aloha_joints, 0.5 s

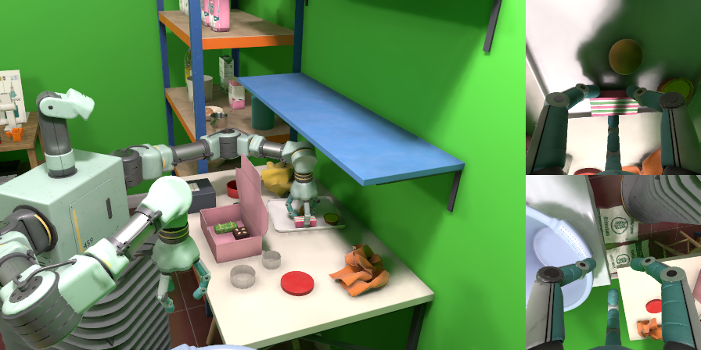R joints 105 35 -78 110 -119 132 120, 427 -145 191, 0 0 -100, 0 100 0, 58, tips 0 -37 146, 32 18 147, -32 18 146. L joints 86 62 -82 75 -132 111 33, 531 508 30, 5 5 -100, 55 83 7, 46, tips 0 30 146, 27 -15 146, -28 -16 146. Torso joints 256. Base. Camera 840 -786 846, -30 84 -44, 94 34 1
[1.506, 1.084, -1.436, 1.304, -2.310, 1.944, 0.569, 0.32, 0.000, 0.030, 0.146, 0.027, -0.015, 0.146, -0.028, -0.016, 0.146, 1.832, 0.612, -1.355, 1.924, -2.085, 2.312, 2.101, 0.40, 0.000, -0.037, 0.146, 0.032, 0.018, 0.147, -0.032, 0.018, 0.146, 0.256, 0.000, 0.000, 0.000]

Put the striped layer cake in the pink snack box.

[1.564, 1.267, -1.403, 1.435, -2.190, 1.979, 0.344, 0.21, 0.000, 0.027, 0.146, 0.022, -0.015, 0.145, -0.022, -0.012, 0.145, 1.832, 0.611, -1.355, 1.926, -2.084, 2.312, 2.103, 0.40, 0.000, -0.037, 0.146, 0.032, 0.018, 0.146, -0.032, 0.018, 0.146, 0.256, 0.000, 0.000, 0.000]
